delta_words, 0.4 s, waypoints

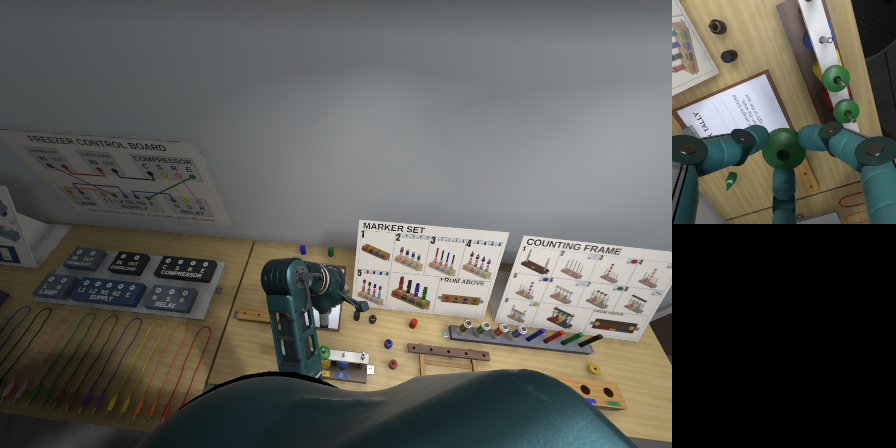R -27 684 277, 0 100 1, -86 0 -51, 28, tips 0 -22 152, 19 11 152, -20 12 152. Base. Head -35 52. Camera 1706, 0 79 62, 100 0 0

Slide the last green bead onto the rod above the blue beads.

R right 44 down 41 near 76 tipnear 1 cw 14 close 15t500506498i492496497m507494497 B500500500 E500500
